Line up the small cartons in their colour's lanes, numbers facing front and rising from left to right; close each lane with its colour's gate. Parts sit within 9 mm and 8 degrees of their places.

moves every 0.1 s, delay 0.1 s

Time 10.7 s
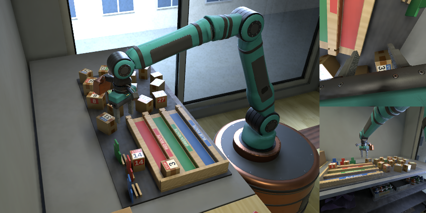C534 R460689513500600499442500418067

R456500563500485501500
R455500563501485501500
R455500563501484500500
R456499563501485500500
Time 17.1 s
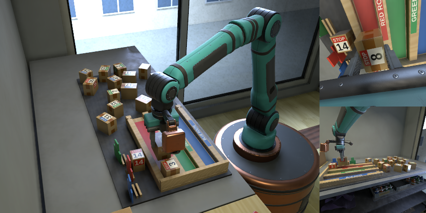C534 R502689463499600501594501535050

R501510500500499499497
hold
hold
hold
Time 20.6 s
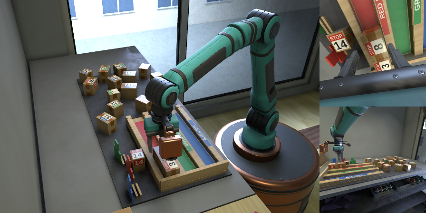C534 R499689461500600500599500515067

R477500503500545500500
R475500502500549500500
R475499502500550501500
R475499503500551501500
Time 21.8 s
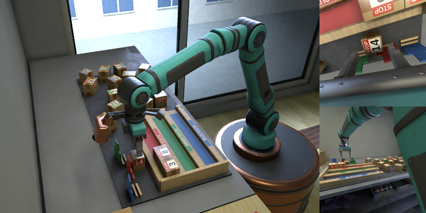C534 R479691462500600500529500404067

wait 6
R501499501
hold
hold
R501503501
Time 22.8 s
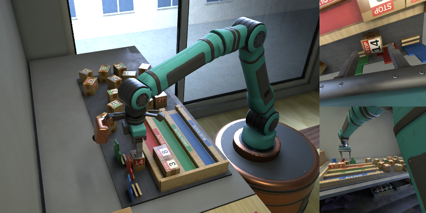C534 R479692462499600500529500404067

R501510501
R501520501
R501526501
R501524501500500499500
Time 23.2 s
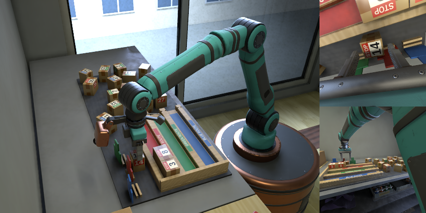C534 R479698462500600500529500404067

R501518501
R500509501
hold
hold
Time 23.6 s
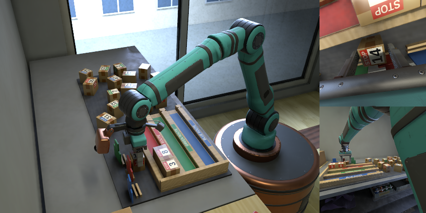C534 R479703462500600500529500404067

R501499501500500500481
hold
hold
hold
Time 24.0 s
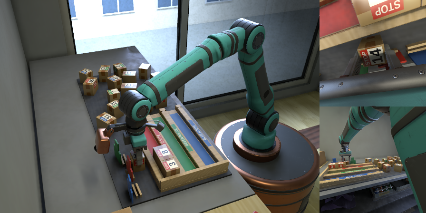C534 R479703462501600500529500404050

hold
R500500501500500500497
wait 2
R500493501500500500497
R500484501500500500497
R501469501500498501497
R503456503500494501497
R506448505500486500497
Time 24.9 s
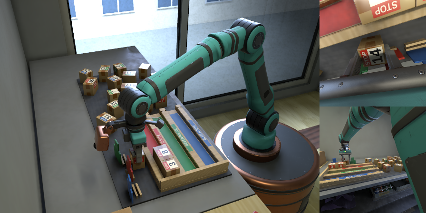C534 R479696462500600500530500405050

R509448508500478500497
R513458512500467500497
R516471514500459500497
R518484516500453499497
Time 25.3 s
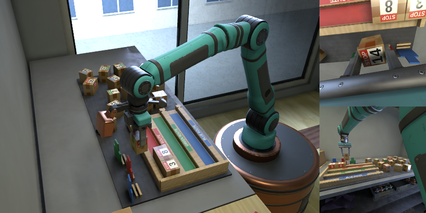C534 R483679465500600500559500419050

R518493517500450499497
R518498517500449500497
R519499517499449500497
R518499516499451500497
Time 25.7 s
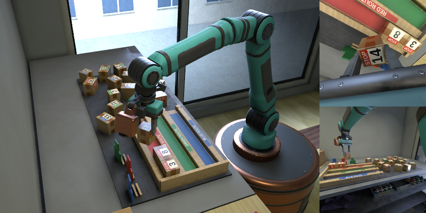C534 R489676471500600500595500469050

R517499516500454499497
R514501513500462500497
R511503510500471500497
R506511506500482500497
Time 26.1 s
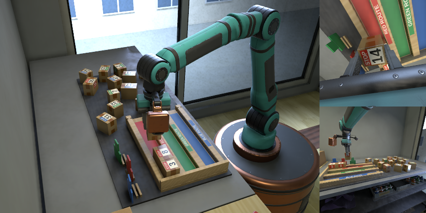C534 R495677476500600500597500524050

R503520504500490499497
R501529502500496499497
R500532501
R500528501
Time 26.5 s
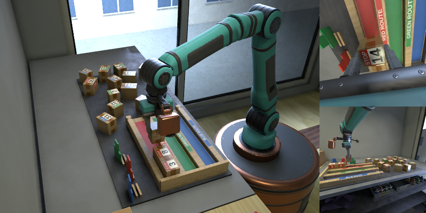C534 R496684477501600500593500536050

R500519501
R500510501
hold
hold
